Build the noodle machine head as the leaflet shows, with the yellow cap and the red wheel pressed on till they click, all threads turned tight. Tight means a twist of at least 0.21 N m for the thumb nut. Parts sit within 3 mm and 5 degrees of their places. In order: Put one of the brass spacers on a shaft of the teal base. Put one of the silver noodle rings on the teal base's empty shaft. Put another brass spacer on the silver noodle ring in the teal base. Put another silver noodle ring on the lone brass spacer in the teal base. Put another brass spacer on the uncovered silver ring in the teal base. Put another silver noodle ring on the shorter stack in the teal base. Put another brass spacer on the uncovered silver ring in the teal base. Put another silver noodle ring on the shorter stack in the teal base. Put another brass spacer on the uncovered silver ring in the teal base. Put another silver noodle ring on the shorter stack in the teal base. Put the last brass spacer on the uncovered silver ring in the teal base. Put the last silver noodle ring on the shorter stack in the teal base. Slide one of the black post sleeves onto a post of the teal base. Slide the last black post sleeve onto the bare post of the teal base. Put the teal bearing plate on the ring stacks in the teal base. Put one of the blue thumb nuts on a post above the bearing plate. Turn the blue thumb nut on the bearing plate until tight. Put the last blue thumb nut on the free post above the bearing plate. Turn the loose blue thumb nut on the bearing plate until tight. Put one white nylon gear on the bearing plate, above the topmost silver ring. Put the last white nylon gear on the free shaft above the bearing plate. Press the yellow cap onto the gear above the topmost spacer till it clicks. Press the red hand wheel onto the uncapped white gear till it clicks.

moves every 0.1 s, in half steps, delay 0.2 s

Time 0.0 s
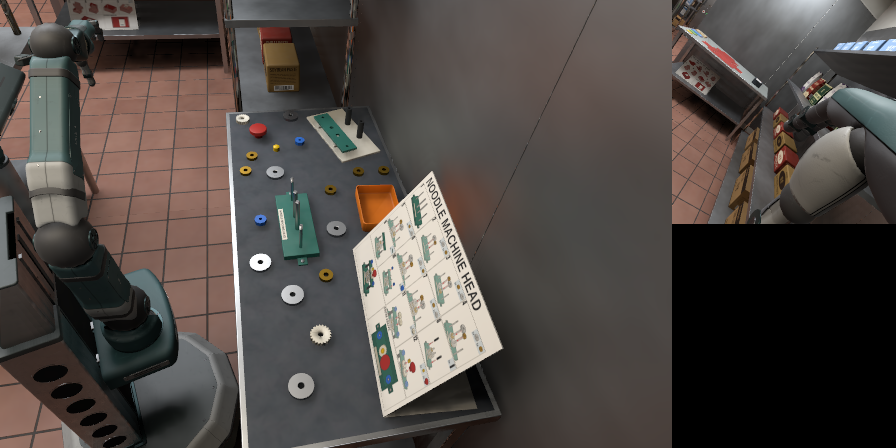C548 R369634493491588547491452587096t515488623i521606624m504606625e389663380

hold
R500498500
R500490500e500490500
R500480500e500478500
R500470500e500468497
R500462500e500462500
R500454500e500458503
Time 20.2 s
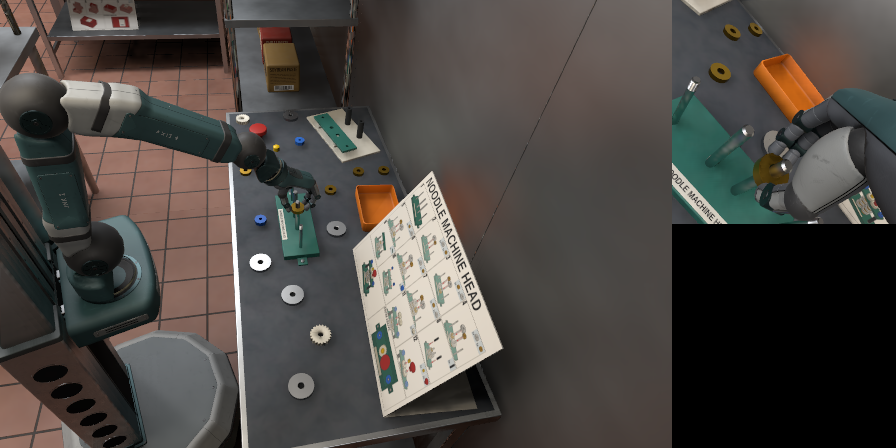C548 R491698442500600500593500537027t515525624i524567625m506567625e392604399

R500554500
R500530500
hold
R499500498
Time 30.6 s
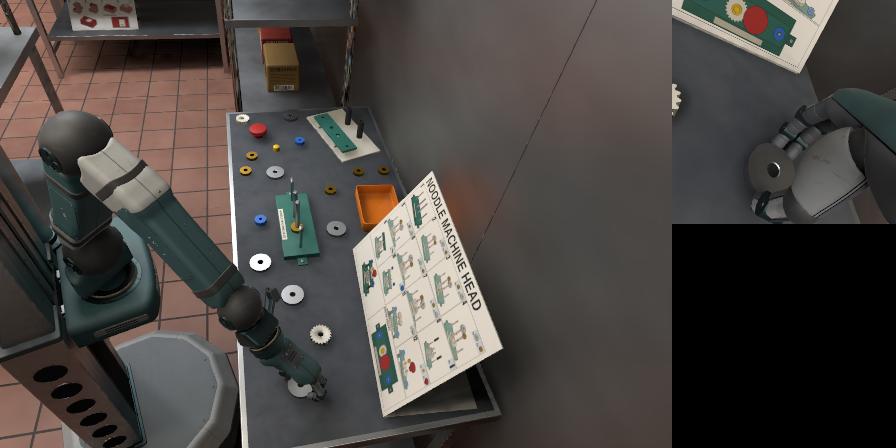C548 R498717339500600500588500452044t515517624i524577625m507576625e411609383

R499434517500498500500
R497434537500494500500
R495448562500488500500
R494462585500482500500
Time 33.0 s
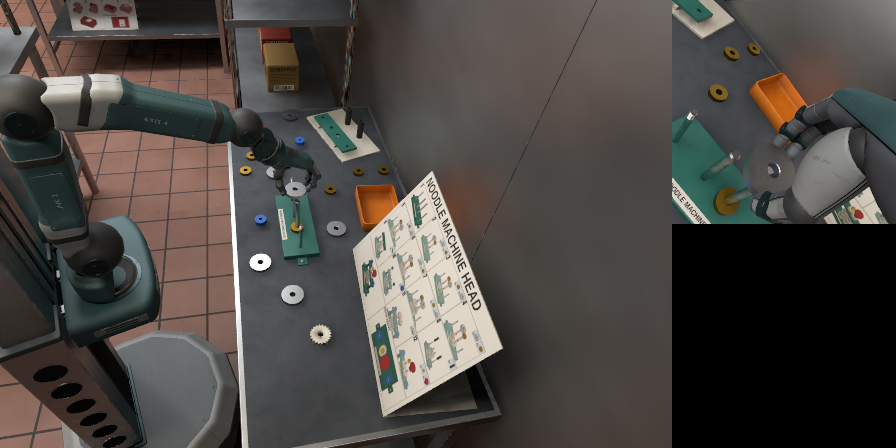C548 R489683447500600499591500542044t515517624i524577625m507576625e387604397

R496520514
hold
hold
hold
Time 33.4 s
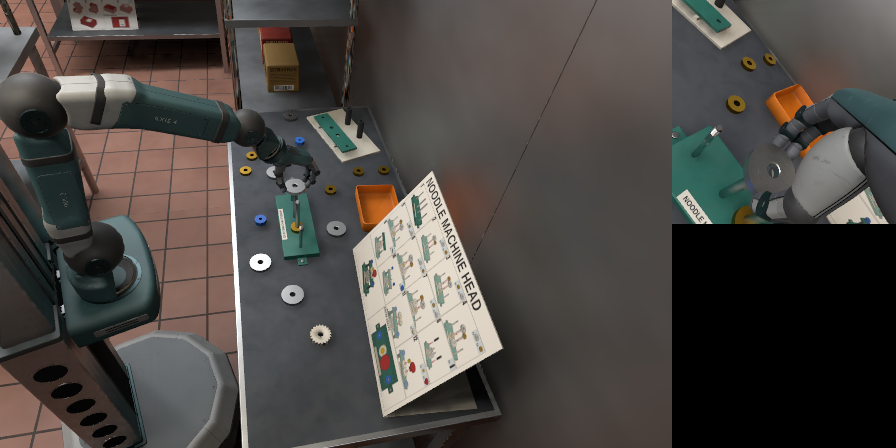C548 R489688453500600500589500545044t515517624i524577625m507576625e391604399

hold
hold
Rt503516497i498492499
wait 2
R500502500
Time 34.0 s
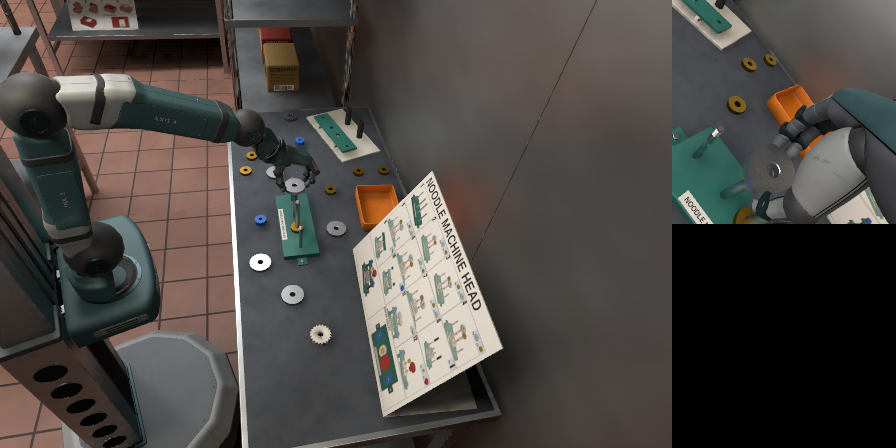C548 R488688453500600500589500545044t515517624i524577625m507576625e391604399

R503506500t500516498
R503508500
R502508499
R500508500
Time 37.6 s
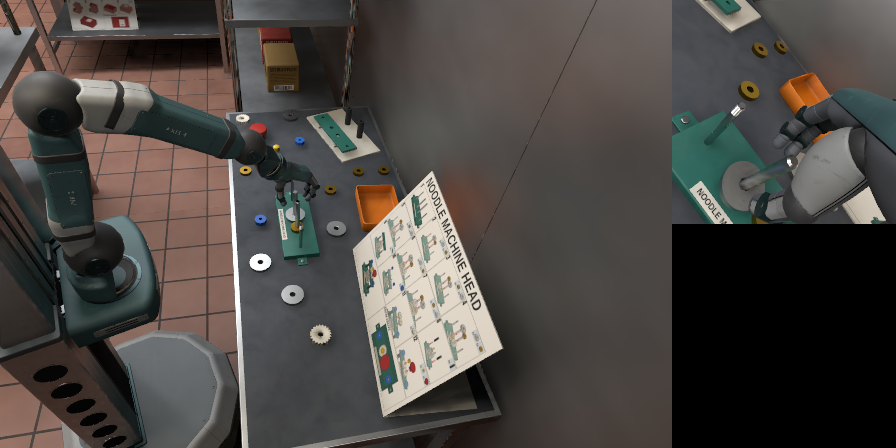C548 R489697453500600500589500545047t515516625i524578625m507578625e394604401

R526474530498496501500t500498500i500501500m500501500
R540506550500494500500
R552526566502492499500
R557536575500492500500
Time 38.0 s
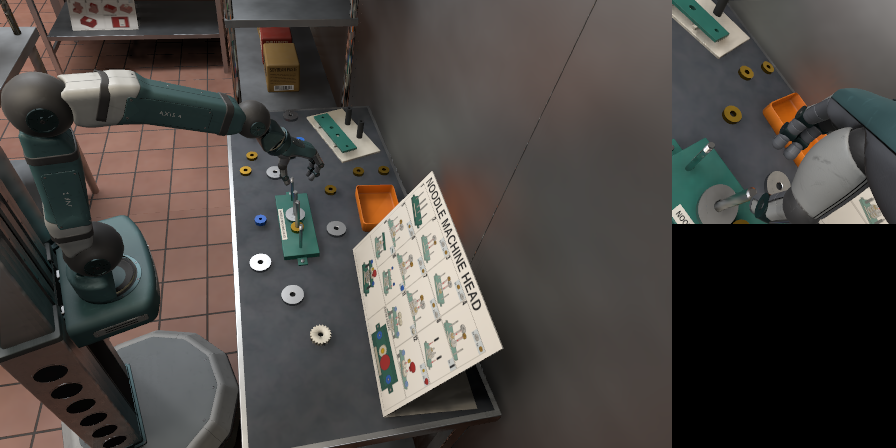C548 R492684457500600500588501547046t515516624i524578625m507577625e394604400

R558540577500492500500
R557542575502492499500
R552546569502494499500
R537558550502496499500
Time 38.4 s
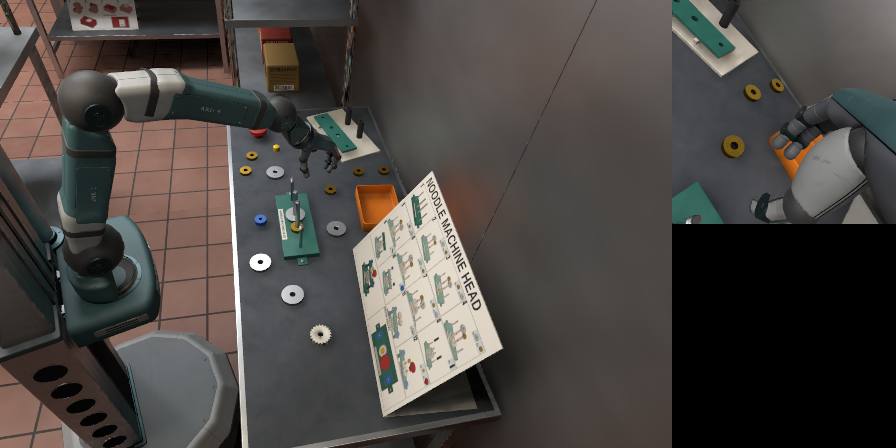C548 R504690472499600499586501552047t515516624i524578625m507577625e410608411

R520570530
R509570513
R501560504
R500534500
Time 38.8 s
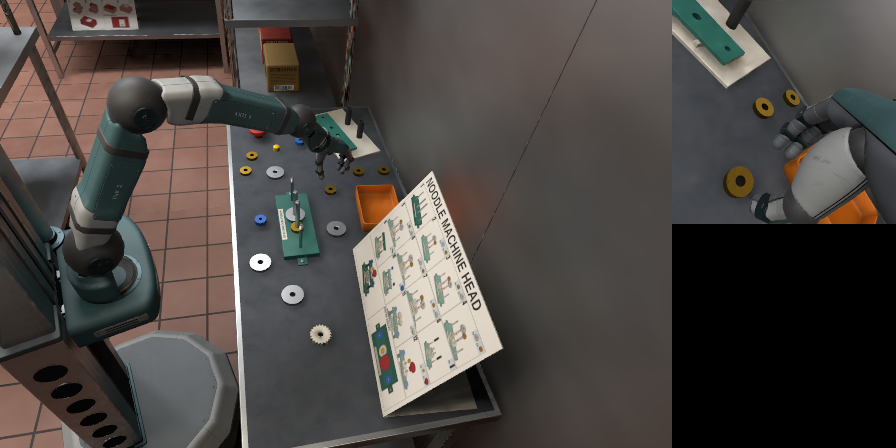C548 R512703483499600499584501555047t515516624i524578625m507577625e422615420

hold
hold
hold
R498512501
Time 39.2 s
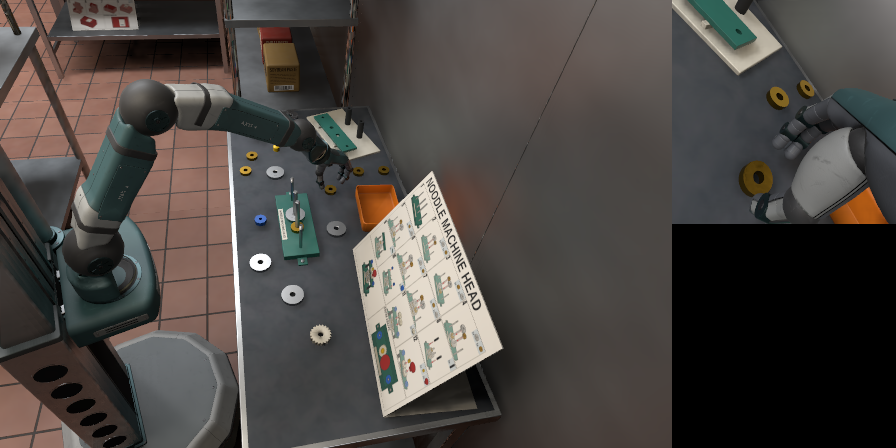C548 R512711483500600500584500555047t515516624i524578625m507577625e425617422

R498524501
R500530500
R500526500
R500514500
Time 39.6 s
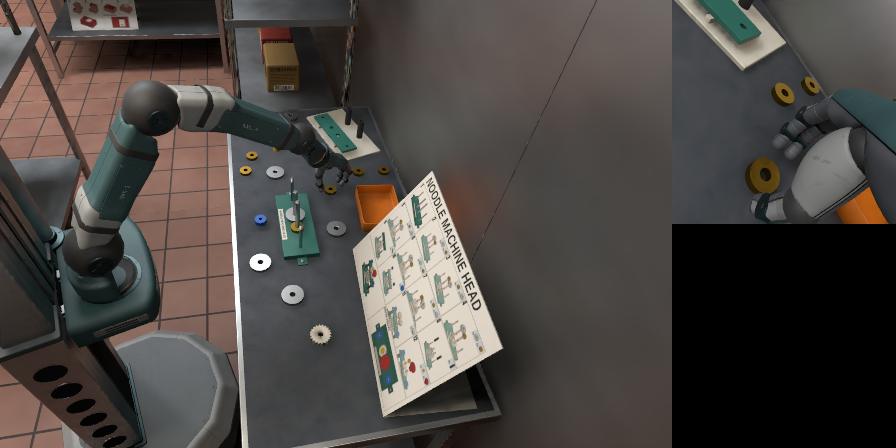C548 R512715484500600500584500555047t515516624i524578625m507577625e426618422

hold
hold
Rt500512500i500488500m500488500
hold
Rt500511500i500488500m500489500
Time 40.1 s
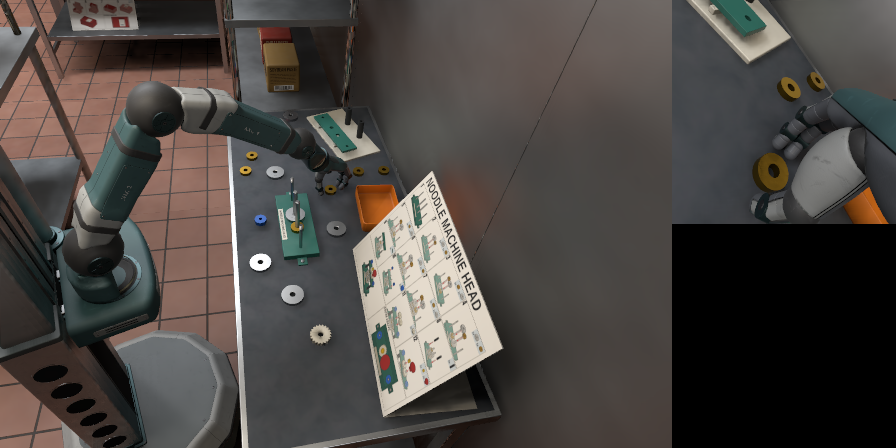C548 R512717484500600500584500555047t515516624i524578625m507577625e427619423

Rt500498500i500499500m500499500
Rt500504499i500497499m500498499
Rt501511497i499495498m499496498
Rt502516496i499493498m499494497
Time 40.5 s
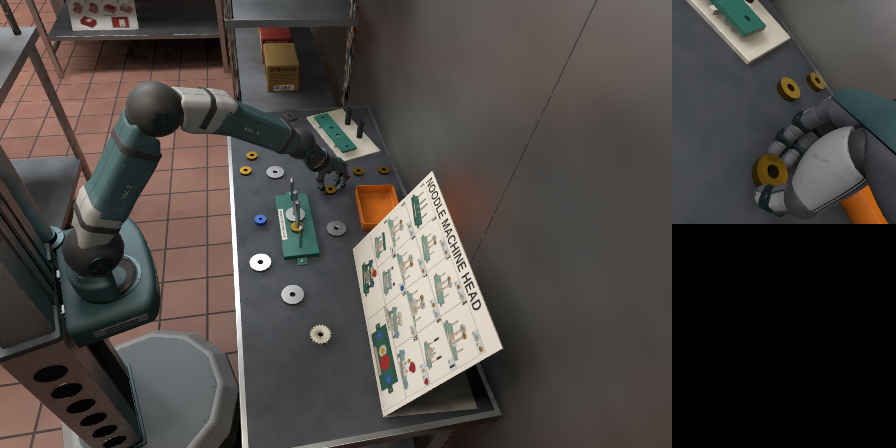C548 R512717484500600500584500555030t515523625i524568626m507568626e427619423

hold
Rt501515497i499491498m500493498
R500500500
Rt501510498i499494499m500496499
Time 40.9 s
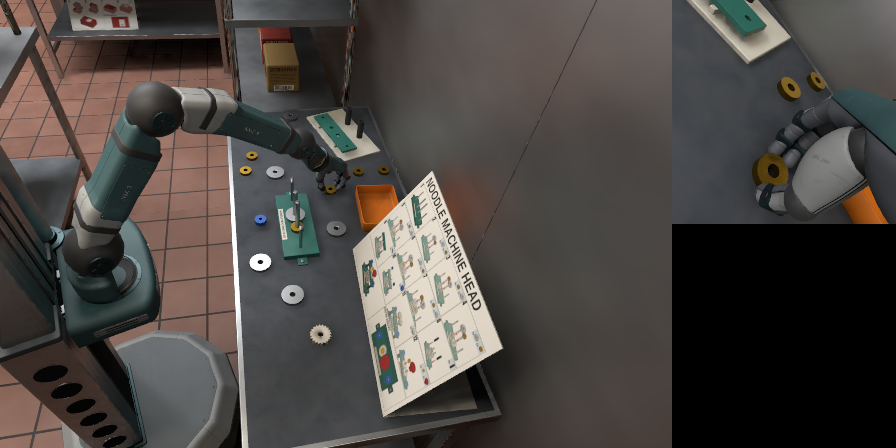C548 R512717484500600500584500555027t515525624i524567625m506567625e427619423

hold
hold
R500476500i499493498
R497450497
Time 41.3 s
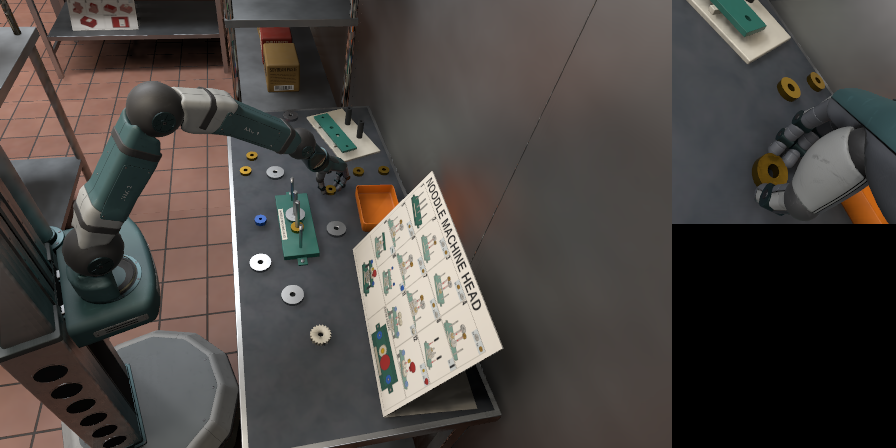C548 R512717484500600500584500555027t515525624i524567626m506567625e427619423

R491428487
R482416476500502500500t500511497
R468420459500504500500t501513497i499493498m500494498
R459432446500504500500t501515496i499492498
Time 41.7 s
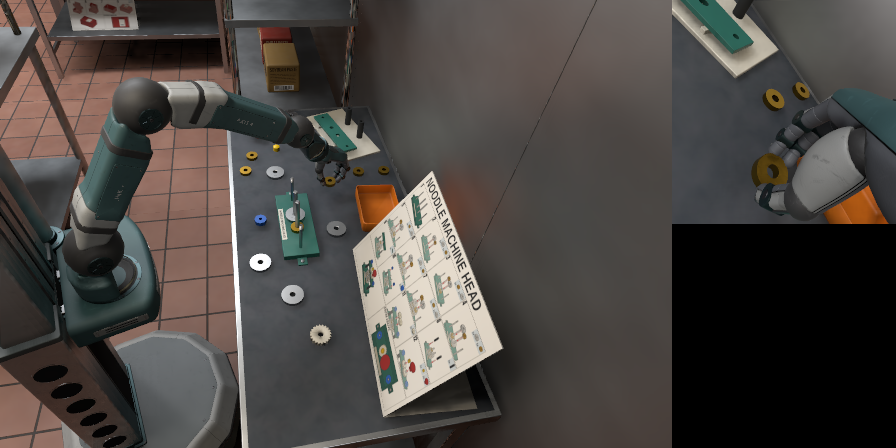C548 R511705482500600500584500554027t515525624i524567626m506567625e423616420

R453438440500506500500
R452442436500506500500m500494498
R450448432498506501500
R450458432498506501500
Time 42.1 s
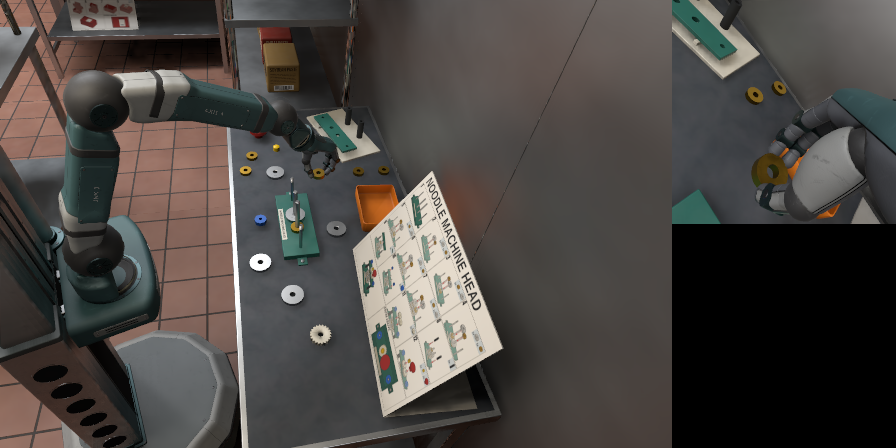C548 R502690470500600501586499551027t515525624i524567625m506566625e409608410

R455476439498506501500
R463496450498506501500
R477518467t501514497i499491498m500493498
R490528482498502501500i500496499m500496499
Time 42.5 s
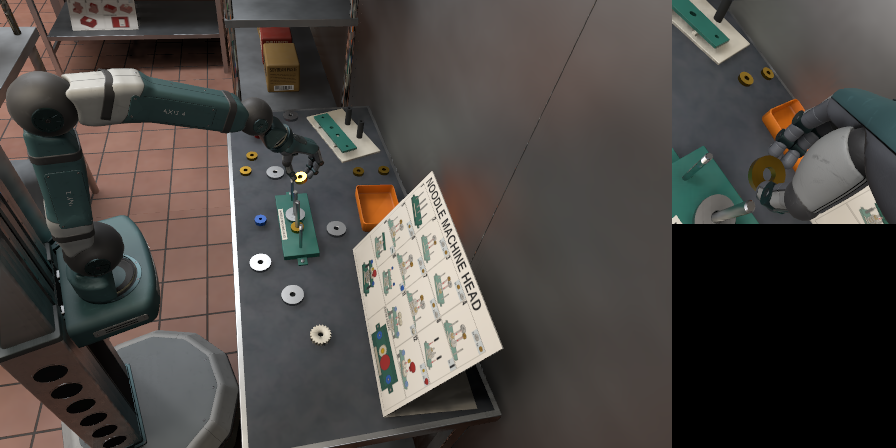C548 R491683457501600500588499547015t516533622i523562624m506563624e394604401

R499520493t499491504i501504502m500503502
R500508497t499494503i501503502m500502502
Rt499492503i501505502m500504502
hold
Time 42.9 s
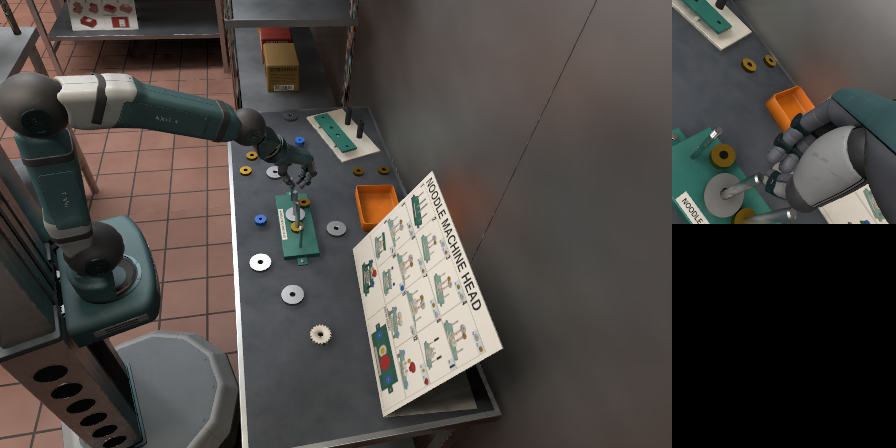C548 R489687453500600500589500546010t516536623i523560625m506561624e391604399

Rt500496500i500503500m500503500
R506498516500498500500t500486500i500513500m500513500
R514496538500494500500
R520498551500492500500
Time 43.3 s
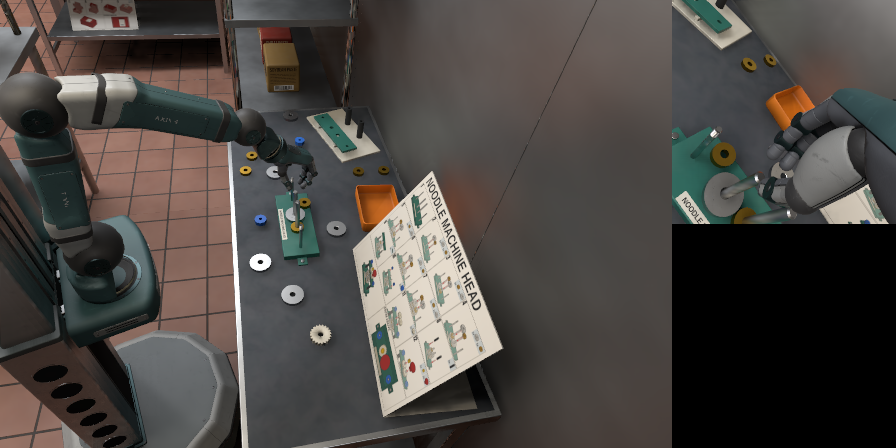C548 R489687453500600500589500546020t515530624i524564626m506564625e391604399

R522500553500492500500
R516516539
R507540520502498499500
R501556510
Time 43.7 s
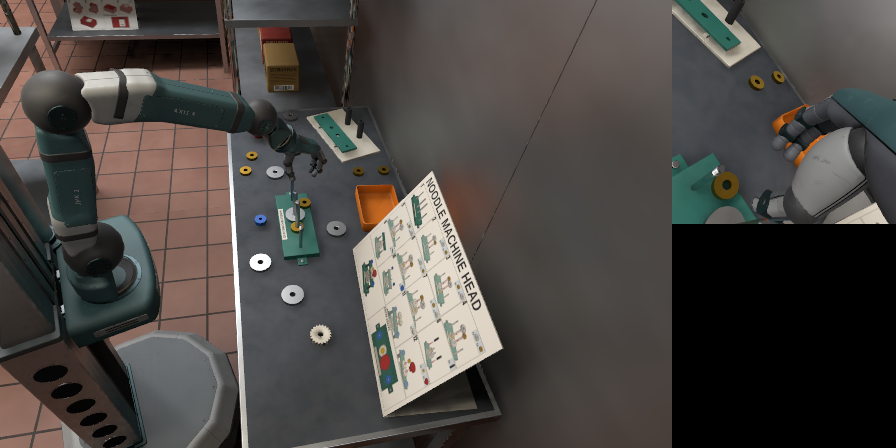C548 R493687464500600499586500551042t515518624i524576626m506575625e398605403

R498566504
R498564501500500500500
R500560500
R500538500
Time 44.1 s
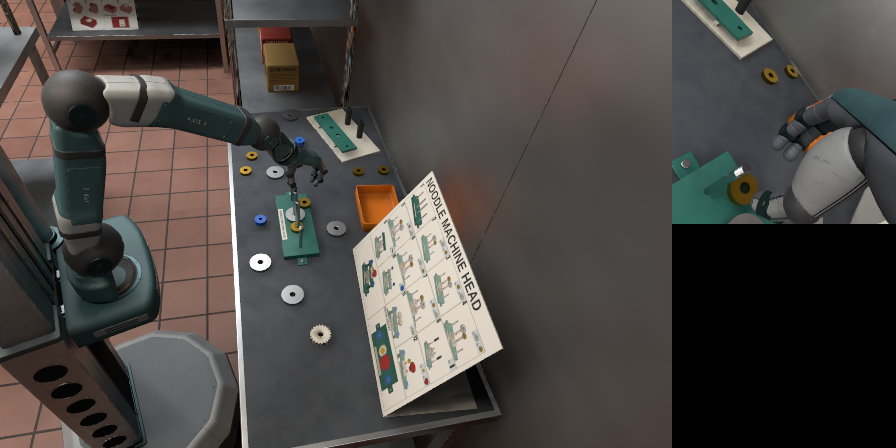C548 R494700465500600500586500551043t515518624i524576626m506576625e403606407

R499516498
R499502498
hold
hold
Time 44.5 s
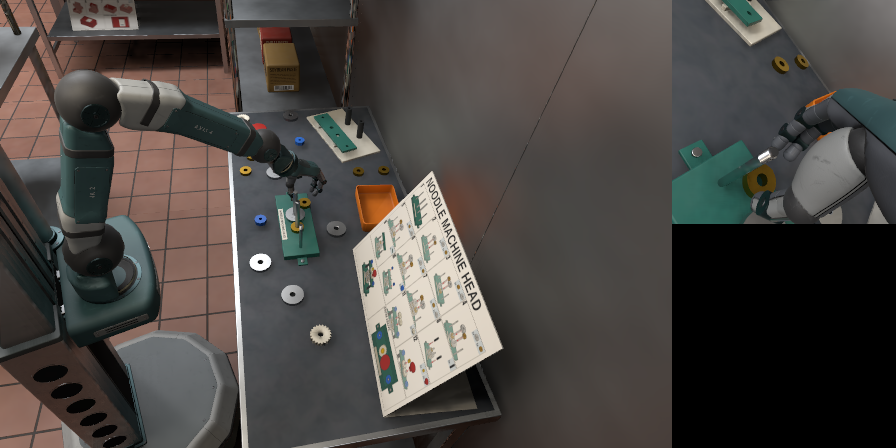C548 R494707465500600500586500551043t515518624i524576626m506576625e407607409

R500510500
R503522500
R503530500
R502530499
R499522498
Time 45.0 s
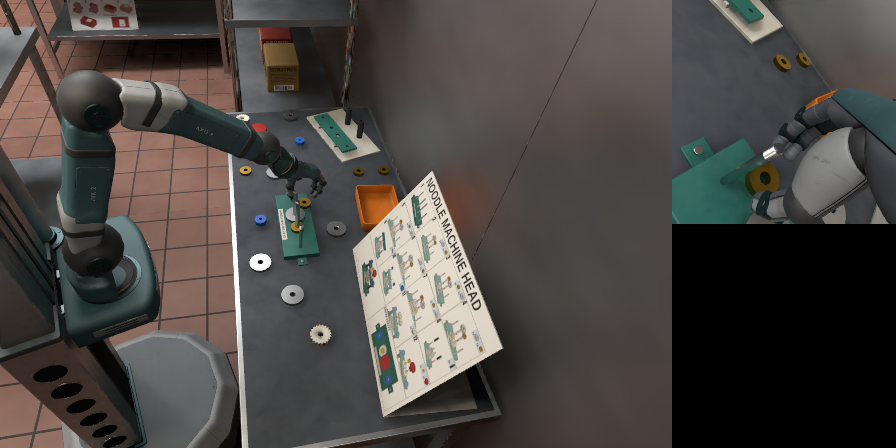C548 R494709465500600500586500551043t515518624i524576626m506576625e408608410

hold
R500502500
Rt500509500i500491500m500492500
Rt500513500i500488500m500488500
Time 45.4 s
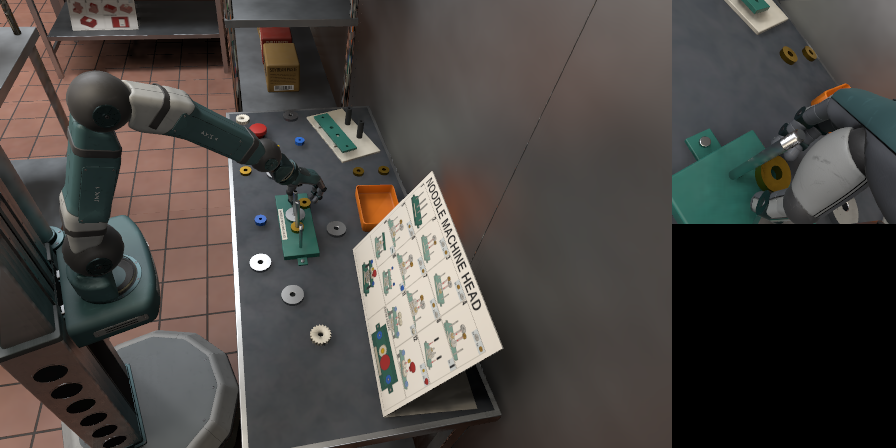C548 R494714465500600500586500551043t515518624i524576626m506576625e410609411

Rt500504500i500497500m500498500
Rt501507499i499498499m500499499
Rt501512497i499496498m500497498
Rt502517496i499493498m500493498
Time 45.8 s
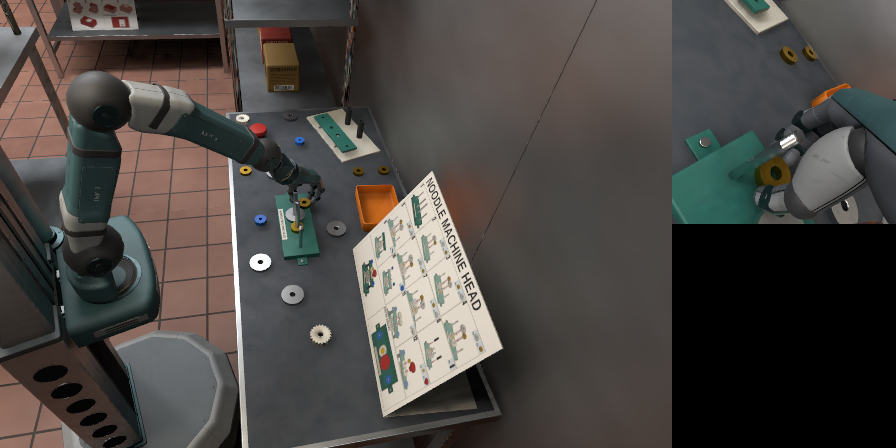C548 R494713465500600500586500551031t515523625i524568626m506569625e410609411

Rt501515496
Ri499493498m500493498
hold
hold
R500476500
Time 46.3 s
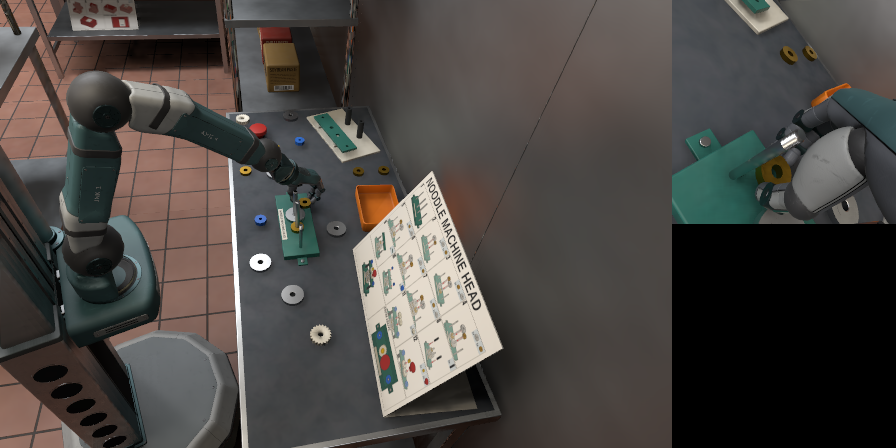C548 R494714465500600500586500551027t515526624i524567625m507568625e410609411

R500448500
R500426500
R500418500
R500414500
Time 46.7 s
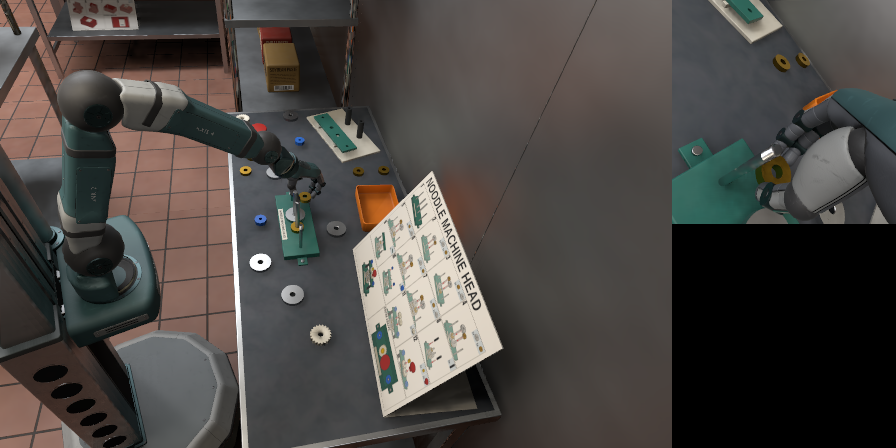C548 R494706465500600500586500551026t515526624i523567625m507568625e408608409

R499418496
R494436484500502500500
R487458469500504500500
R479478455500508500500
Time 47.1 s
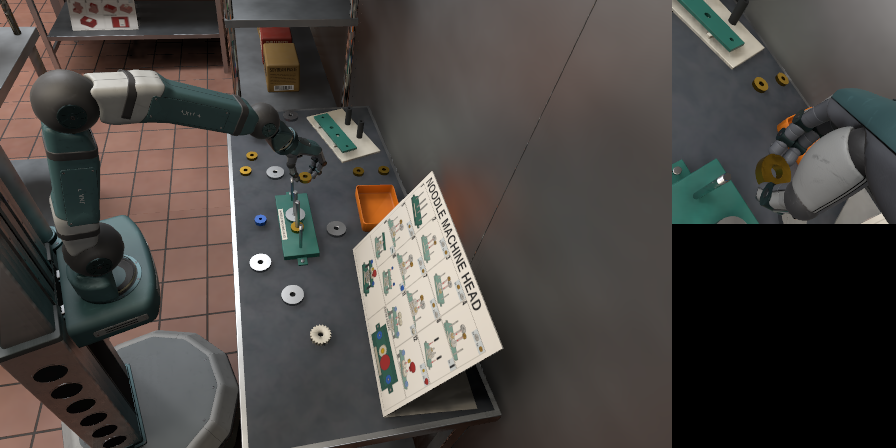C548 R494688465500600500586500551026t515526624i523567625m507568625e400605405

R478496447500508500500
R483512459498506501500
R493522477498504501500
R499518490
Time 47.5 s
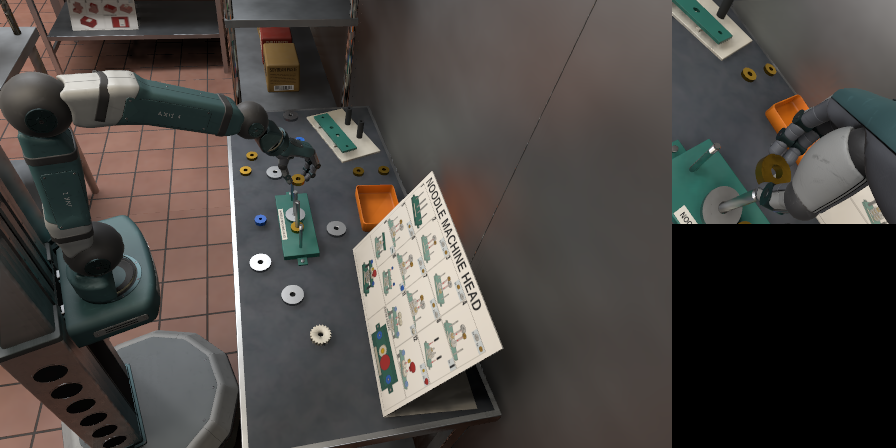C548 R489685455501600500588499547026t515526624i523567625m507568625e392604400

R499508496
hold
hold
hold
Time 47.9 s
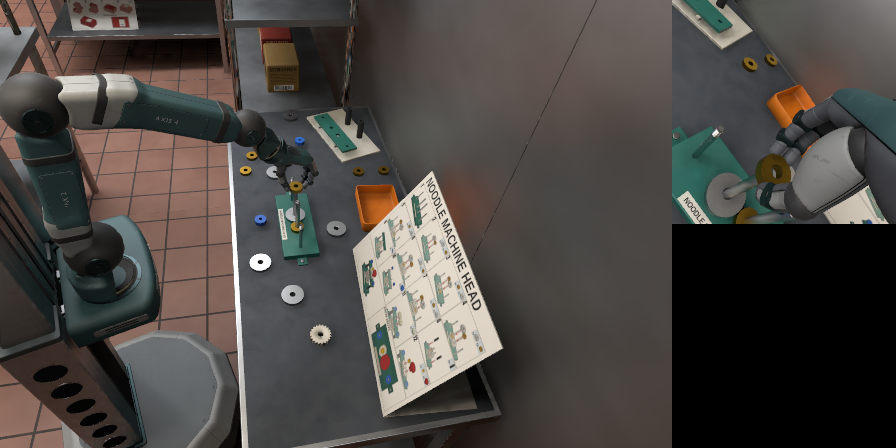C548 R489688453500600500589500546026t515526624i523567625m507568625e391604399

R498504501
R497506503
R498508501
R500510500500500500500
R500510500
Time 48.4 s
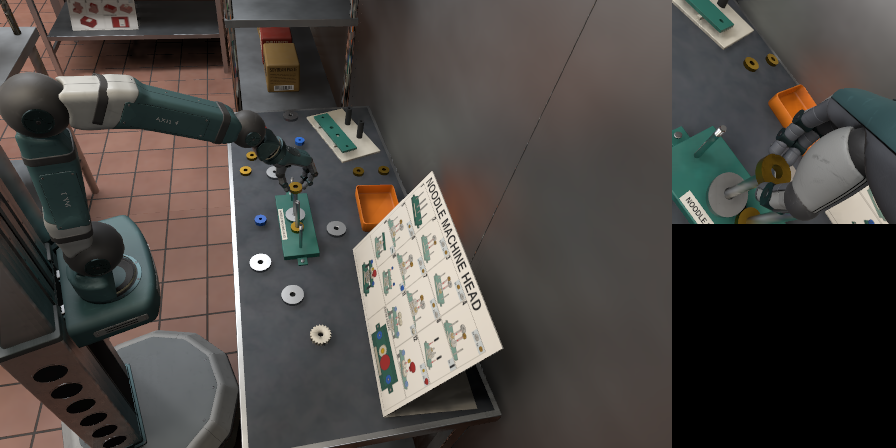C548 R488689454500600500589500546026t515526624i523567625m507568625e391604399

R500508500
R500508500
R500508500
hold
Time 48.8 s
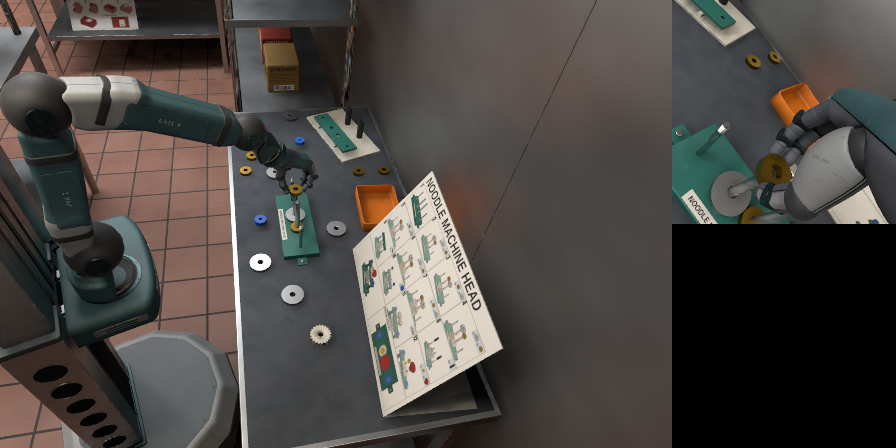C548 R489691454500600500589500546026t515526624i523567625m507568625e392604400

hold
hold
R500522500
R500546500
R500562500
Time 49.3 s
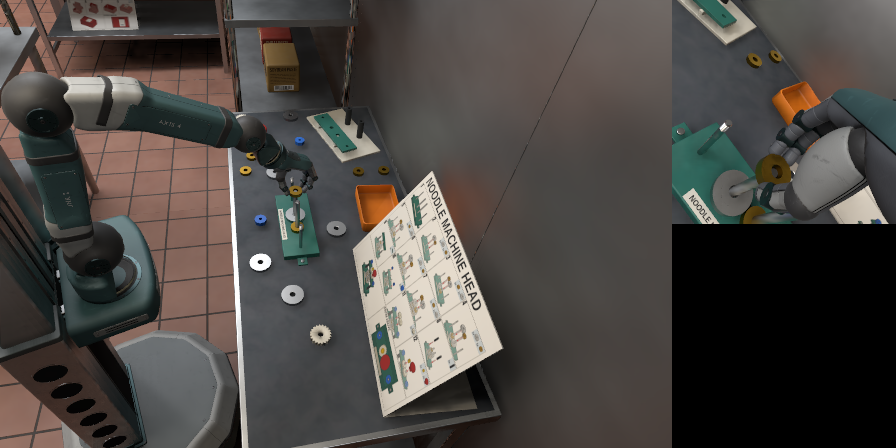C548 R489692454500600500589500546026t515526624i523567625m507568625e393604400

R500568500
R500562500
R500548500
R499524498
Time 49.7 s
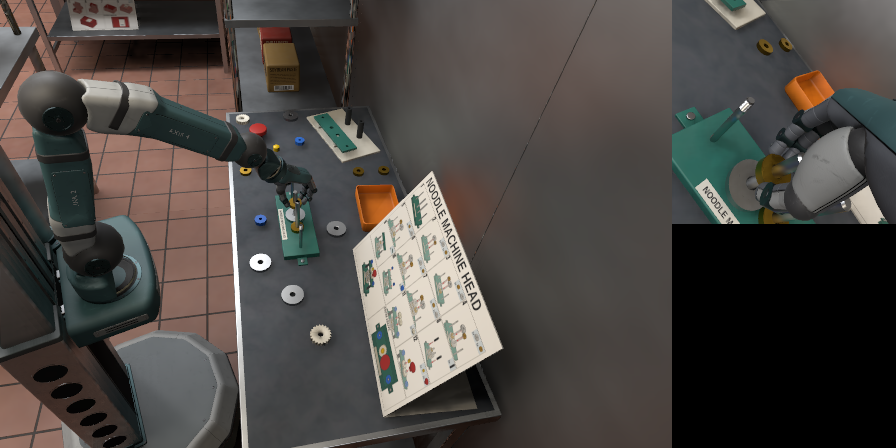C548 R488704454500600500589500546026t515526624i523567625m507568625e398605403

R500506500
R500500500
Rt500514497m499493498
Rt500511498i500495499m500494498
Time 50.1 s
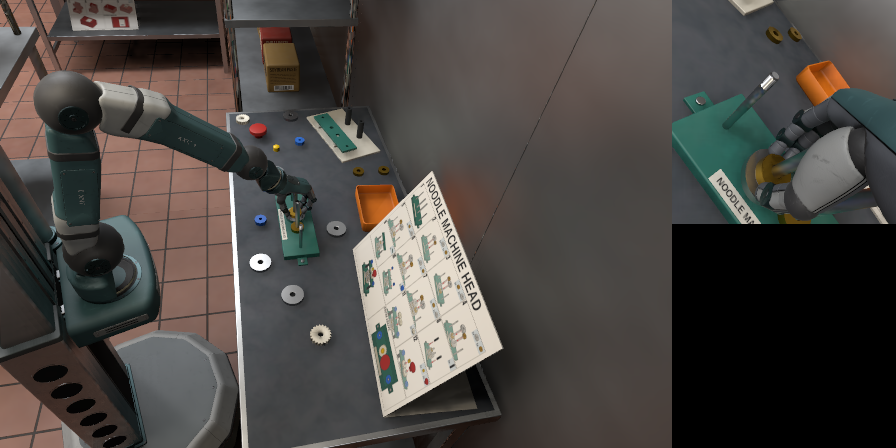C548 R488711454500600500589500546026t515526624i523567625m507568625e402606404

Rt500504500i500498500m500498500
Rt500499500i500501500m500501500
Rt500497500i500503500m500503500
Rt500496500i500505500m500505500
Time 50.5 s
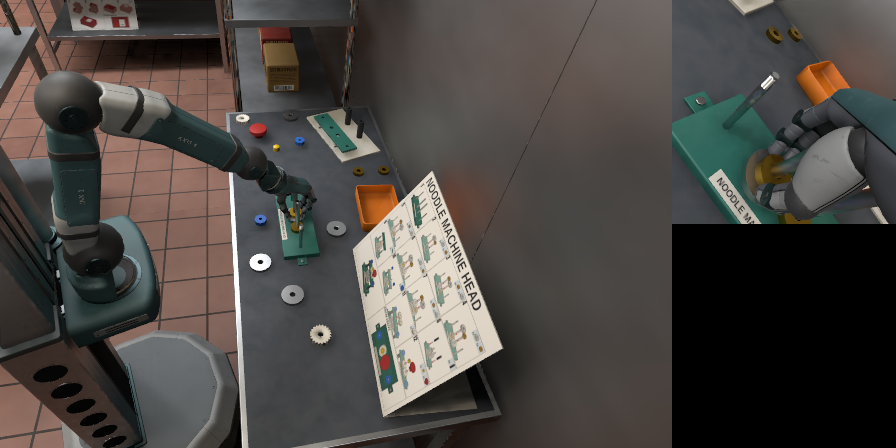C548 R488711454500600500589500546028t515525625i524567625m506569625e402606404

hold
Rm500502500
Rt501498500i500502500
hold
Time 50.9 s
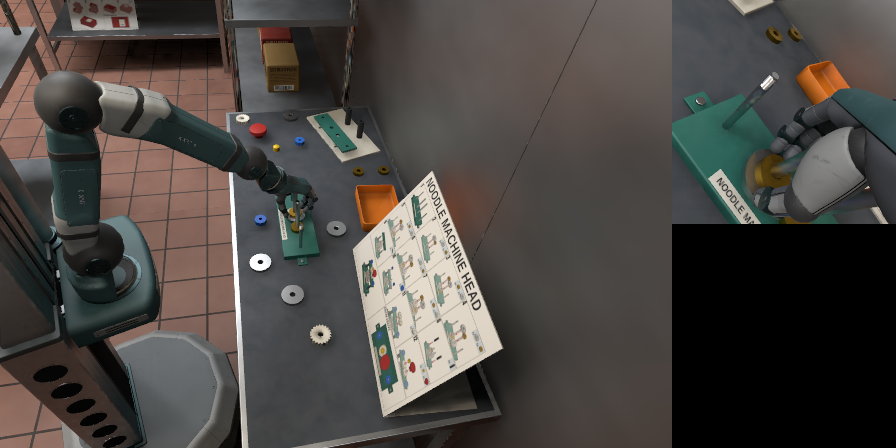C548 R488711454500600500589500546037t515521625i524572625m506573625e402606404

Rt500499500m500501500
R500496500
R500474500
R500446500
R500418500
R499404498t500494500i500506500m500505500
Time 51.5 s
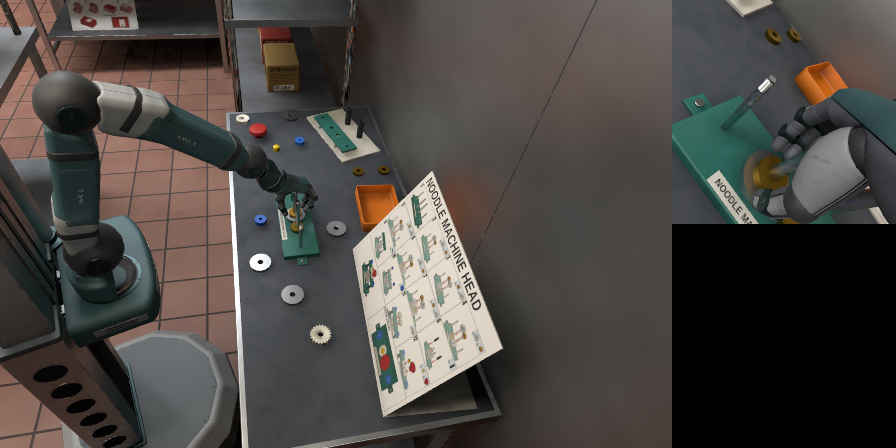C548 R489709454500600500589500546039t515520625i524574625m506574625e400605404

R500406494t500487500i500513500m500513500
R502420487500502500500
R502446466500508500500m500507500
R502472441500514500500
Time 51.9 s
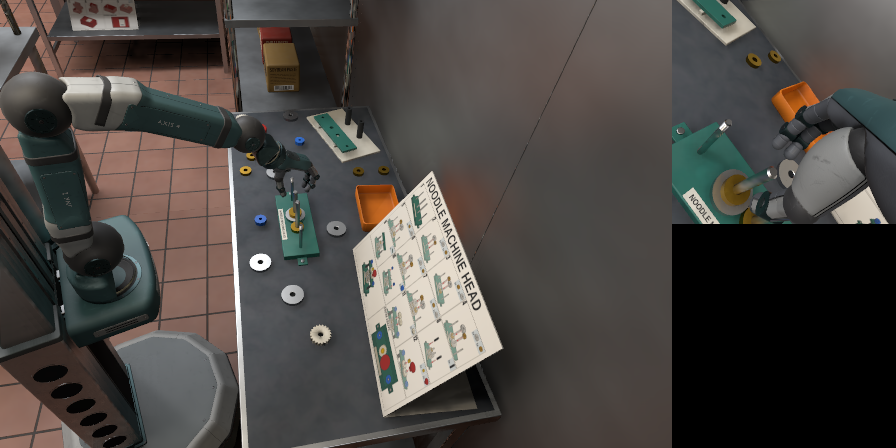C548 R488689453500600500589500546050t515514625i524580625m506580625e391604399

R503496418500520500500
R506514403500524500500
R505528395498526501500
R505538395498526501500
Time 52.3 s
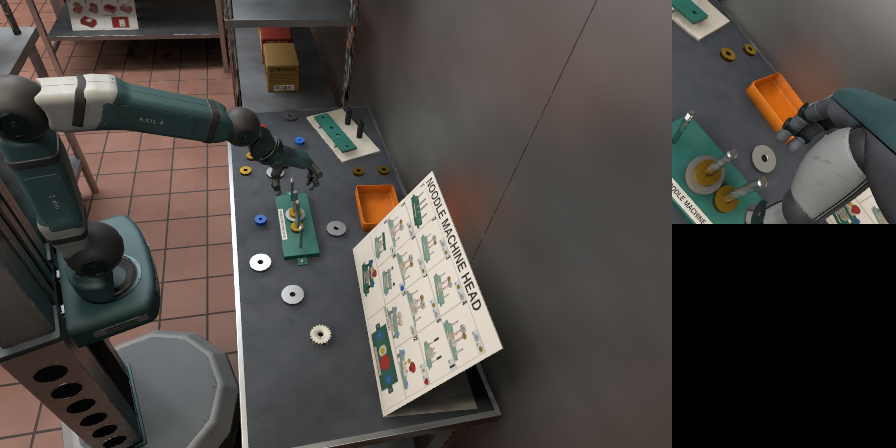C548 R489682442500600501593499537064t515507625i524586625m506587625e385604396

R508544396497526500500
R506548397497526500500
R506550397497526500500
R505552398499526498500
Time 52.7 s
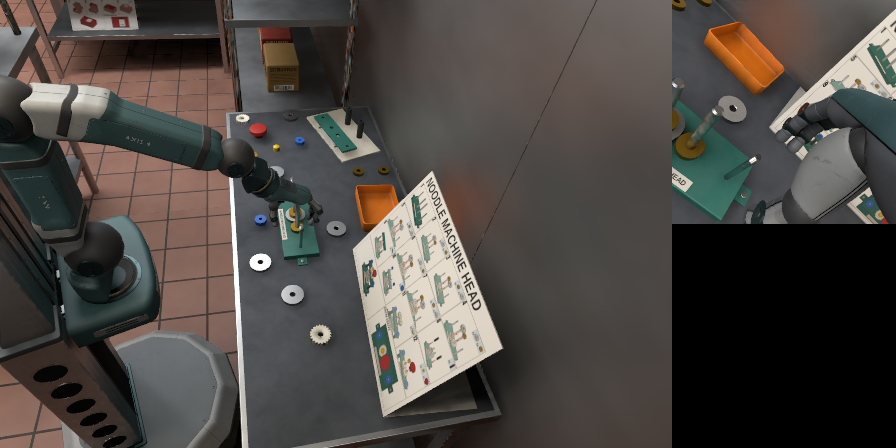C548 R490689420500600501598500518065t515507625i524586625m506587625e382604396

R504556404499524498500
R502558416498520501500
R501558443498514501500
R501554467
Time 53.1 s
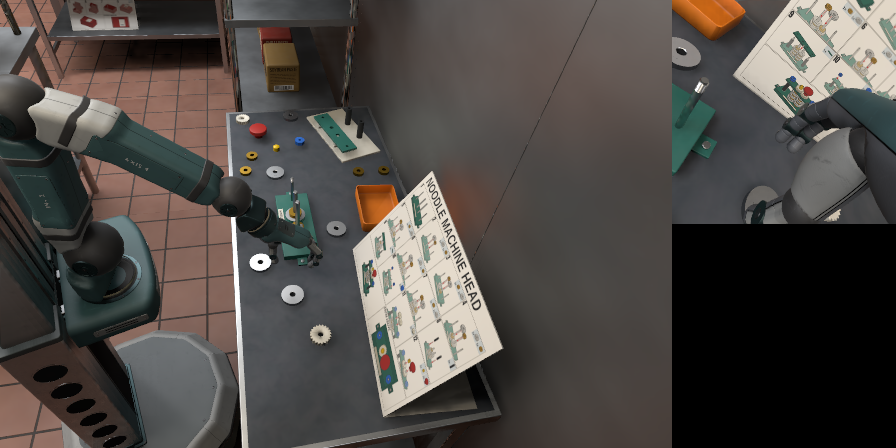C548 R491701401500600501600500499065t515507625i524586625m506587625e385604397

R500534484499502498500
hold
R499500496
hold
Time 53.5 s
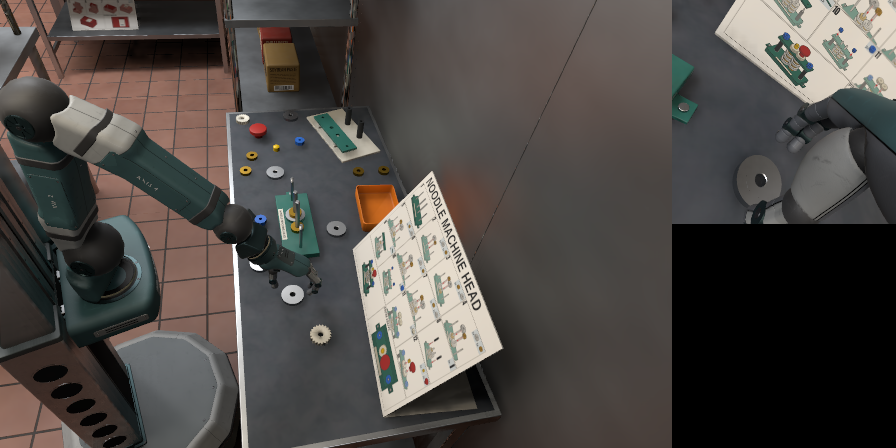C548 R491711393500600500600500493065t515507625i524586625m506587625e393604396

hold
hold
R500512500
R499526498
R500530497
